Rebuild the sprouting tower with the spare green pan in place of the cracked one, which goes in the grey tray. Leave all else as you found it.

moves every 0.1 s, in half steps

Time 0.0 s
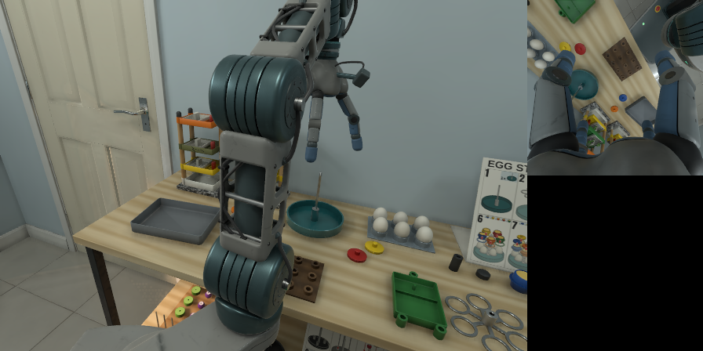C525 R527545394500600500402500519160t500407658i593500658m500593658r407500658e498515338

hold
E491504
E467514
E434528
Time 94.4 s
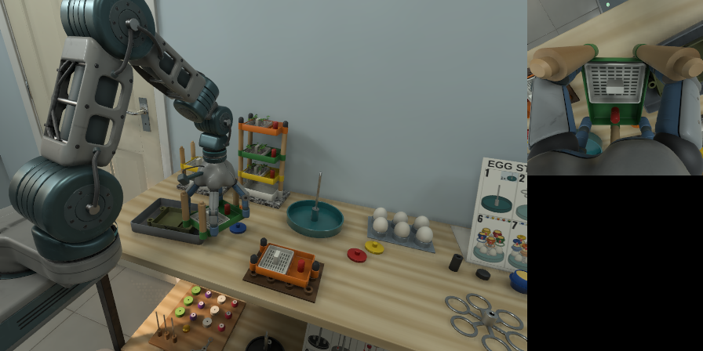C525 R471606417500600500496500600141t500421659i581500658m500581659r420500658e442496369

R488472540500520500500
R487474542500518500500
R485474541500518500500
R487474542500518500500i473501503m501475503r525501503
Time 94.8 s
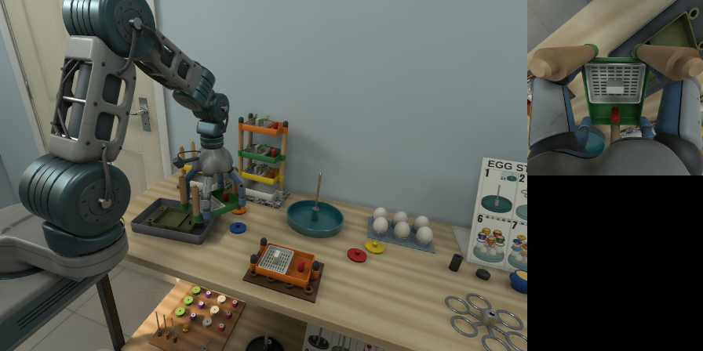C525 R469601426500600500511500599141t500421659i581500658m500581659r420500658e441495372

R486476543500518500500i473501503m501475503r525501503
R486476543500516500500i473501503m501475503r525501503
R486476543500516500500i473501503m502475503r525501503
R486476543500516500500i473501503m502475503r525501502
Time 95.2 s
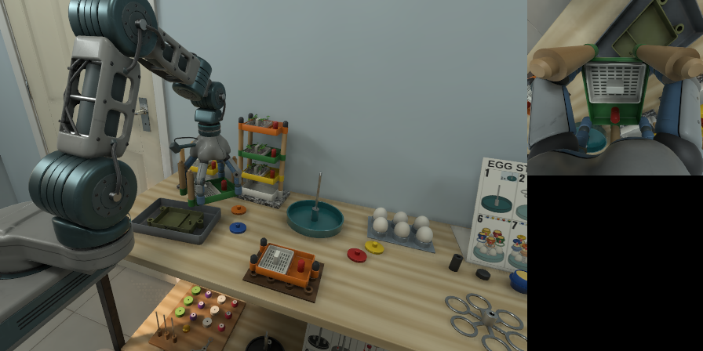C525 R466595436501600500524500597141t500421659i581500658m500581659r420500659e441495377

R485478545502516501500i473501503m502475503r525501502
R485478545502516501500i473501503m502475503r525501502
R486480543500516500500i473501503m502475503r525501502
R487480546500516500500i473501503m502475503r525501502
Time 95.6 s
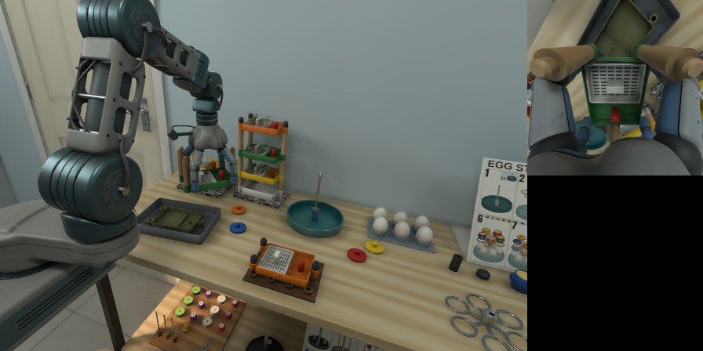C525 R462591445500600500536500593141t500421659i581500658m500581659r420500659e440496383

R487480546500516500500i473502503m502475503r525502502e500512526
R487480546500516500500i473502503m502475503r525502502
R486480543500516500500i473502503m502475503r525502502
R487482546500516500500i473502503m502475503r525502502
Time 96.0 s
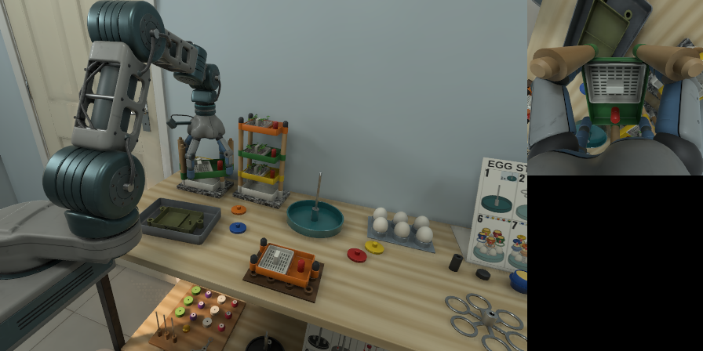C525 R460587456500600499547501588141t500421659i581500658m500581659r420500659e440498389

R487482546501516498500i473502503m502475503r525502502
R487482546502516501500i473502503m502475503r525502502
R486484548502516501500i473502503m502475503r525502502
R487484546500518500500i472502503m502475503r525502502
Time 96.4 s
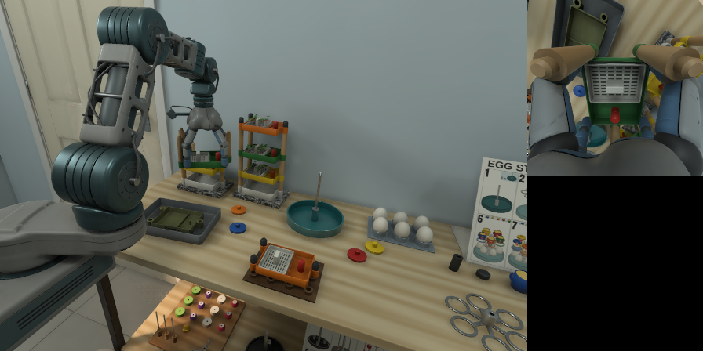C525 R457583466500600500558500581141t500421659i581500658m500581659r420500659e440500397

R487484546500518500500i472502503m502475503r525502502
R487486546500518500500i473502503m502475503r525502502
R488488547501518498500i473502503m502475503r525502502
R488488547501518498500i473502503m503475503r525502502
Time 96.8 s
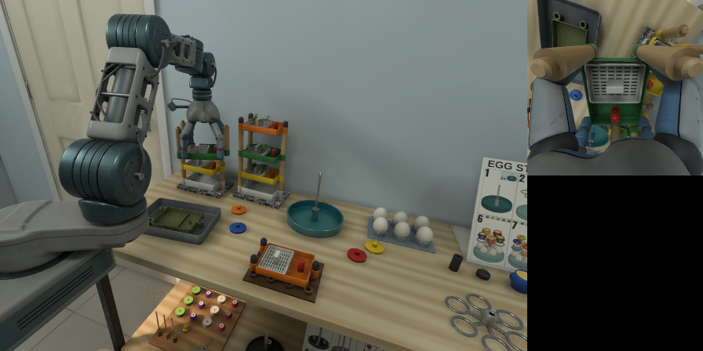C525 R454580476501600500569500572141t500421659i581500658m500581659r420500659e439502406

R487488546500518500500i472502503m503475503r525502502
R488490547500520500500i472502503m503475503r525502502
R490492548502520501500i472502503m503475503r525502502
R488494547502520501500i473502502m503475502r525502502
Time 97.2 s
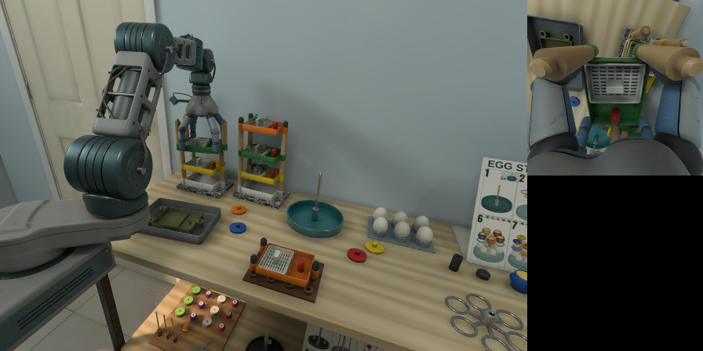C525 R451579486500600500579500561141t500421659i581500658m500581659r420500659e438505415

R489498546501522498500i473502502m503475502r525502502
R491500547501522498500i472502502m503475502r525502502
R491502547500520500500t501513502i473502503m503475503r525502502
R493506543500518500500t501513502i473502503m503475503r525502502
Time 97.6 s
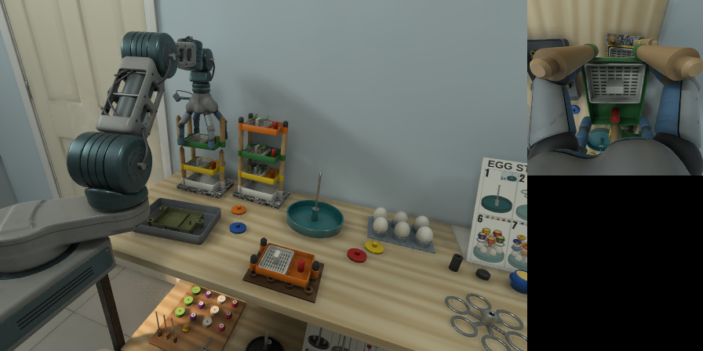C525 R450579496500600499588500547141t500421659i581500658m500581659r420500659e436509425

R495510537501514498500t501513502i473503503m503475503r525503502
R496510528503510499500i473503502m503475502r525503502
R498510518i472503502m503475502r525503502
R500506507500502500500t501513502i472503503m503475503r525503502
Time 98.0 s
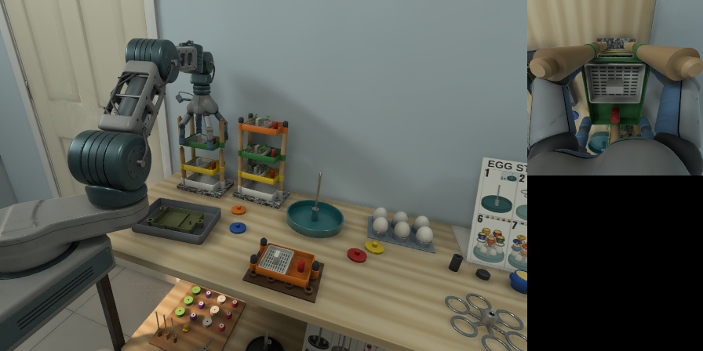C525 R449581502500600500591500541141t500421659i581500658m500581659r420500659e435512431

Rt501513502i473503503m503475503r525503502
Rt501513502i472503503m503475503r525503502
R500498500i472503502m503475502r525503502
Ri472503502m503475502r525503502
R499502502i472503502m503475502r525503502
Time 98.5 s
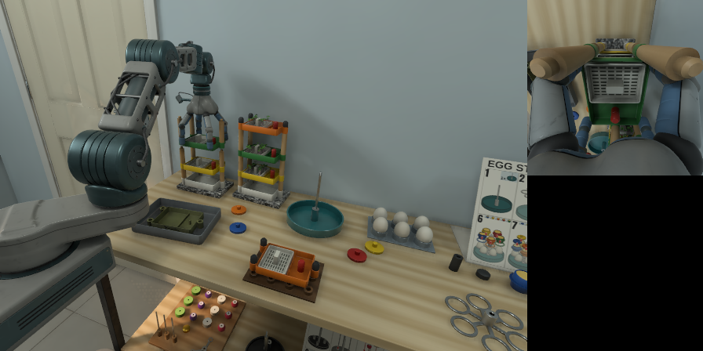C525 R449582502500600499591500541141t500421659i581500658m500581659r420500659e435512432

R498506499t501513502i472503503m503475503r525503502
R498508499t501513502i472503503m503475503r525503502
R498508499i472503502m503475502r525503502e503508495
R500508500i472503502m503475502r524503502
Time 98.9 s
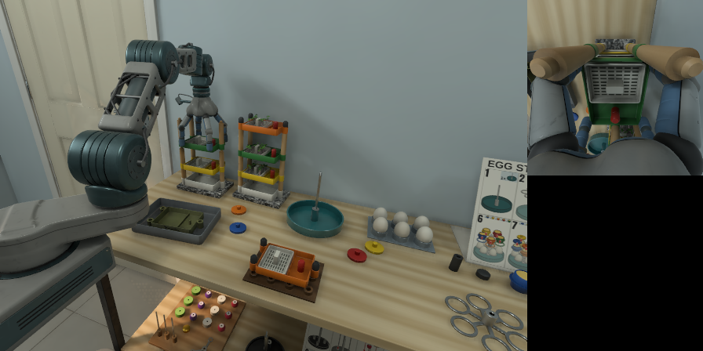C525 R448583502501600500591500541141t500421659i581500658m500581659r420500659e435513431

R501508498i472503502m503475502r524503502
R500508500i472503502m503475502r524503502
R500506500i472503502m503475502r524503502
R500504500i472503502m503475502r524503502
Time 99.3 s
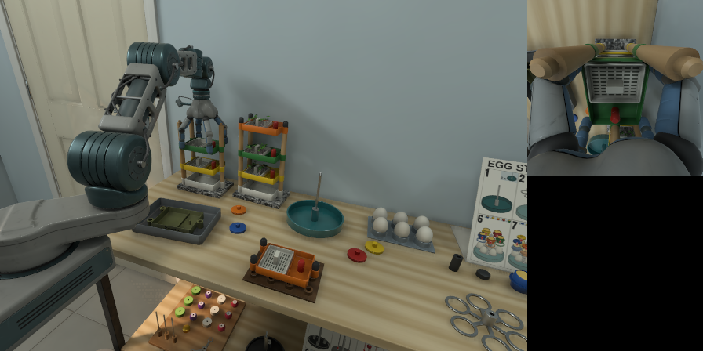C525 R448585502500600499591500541141t500421659i581500658m500580659r420500659e435514432

Rt501513502i472503502m504475503r524503502
Rt501513502i472503502m504475503r524503502
Rt501513502i472503503m504475503r524503502
Rt501510501i479502502m503481502r518502502
Rt500503500i493501501m501494501r506501501
R500498500t500499500i501500500m500501500r499500500
Rt500497500i503500500m500503500r497500500
R500496500t500495501i504500501m500504501r496500501
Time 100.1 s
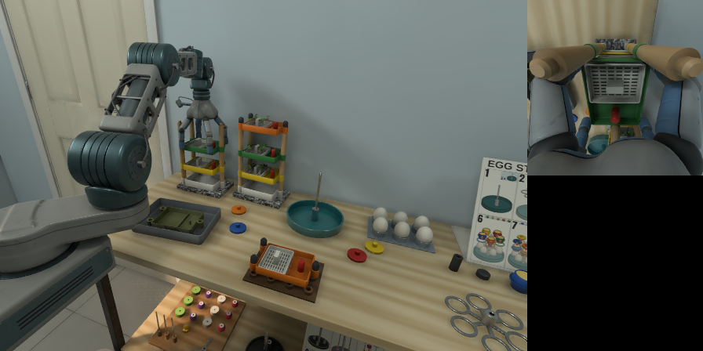C525 R448585502500600499591500541145t500419658i583500658m500583658r418500658e435514432

R500486500
R500476500r498500500
R500460500t500499500i501500500m500501500r498500500
R500446500t500498499i502500499m500502499r497500499
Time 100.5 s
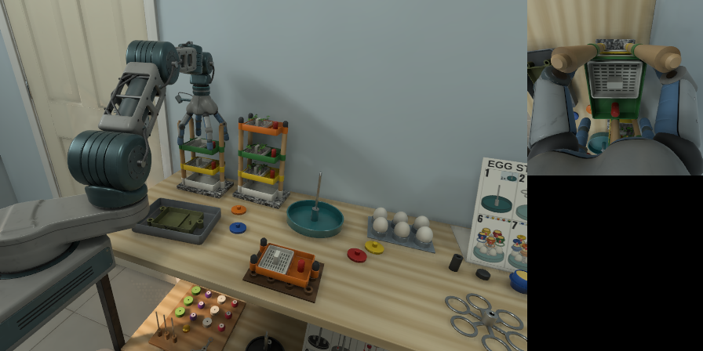C525 R449580502500600500591500541152t500414659i586500659m500586659r415500659e435513431

R499438497500500500500t500497499r497500499
R498434499m500502499
R500442500e477476509
R502452501t500499499e464466515
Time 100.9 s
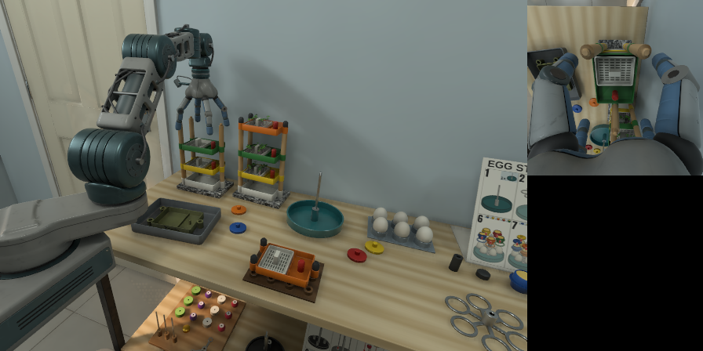C525 R449566502500600500591500541157t500412658i588500658m500588658r412500658e433509432

R500458500t500496500i504500500m500504500r496500500e448458518
R495462490t500496500e433456511
R492468476t500497500e430460497
R491480449e446458462
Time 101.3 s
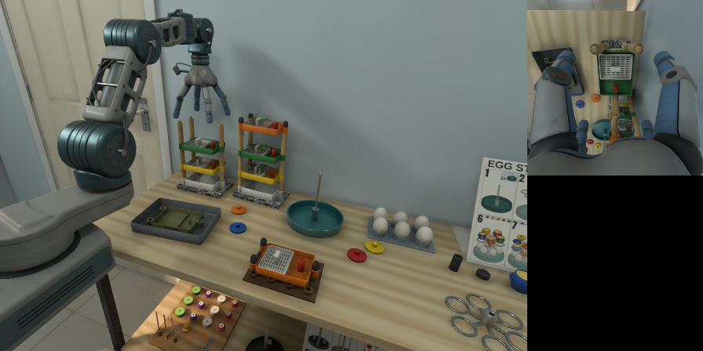C525 R449556501500600500591500542160t500408658i592500658m500592658r408500658e422501435

R494492422r499500500e464454427
R502504401
R508510396
R519518398
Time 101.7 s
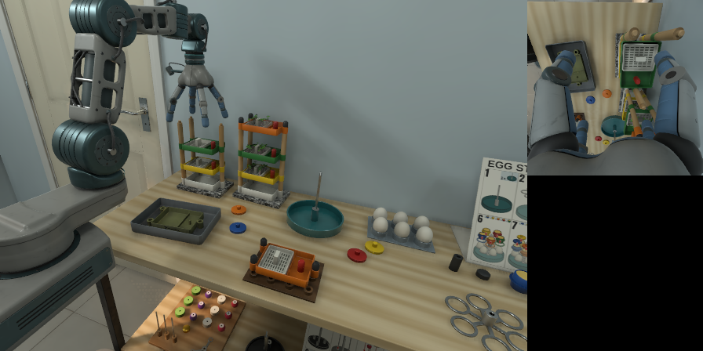C525 R448556481501600501591499542160t500407658i592500658m500592658r407500658e415492417

R529524400
R538530405
R543532409
R550534413
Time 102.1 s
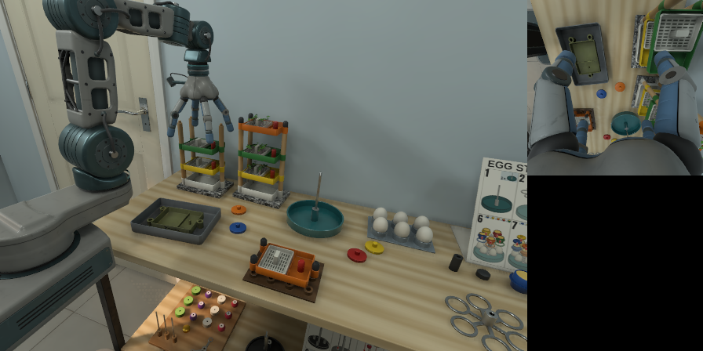C525 R456563461500600501591499542160t500407658i592500658m500592658r407500658e414490402

R554536413
R555538416
R558538418
R558538421
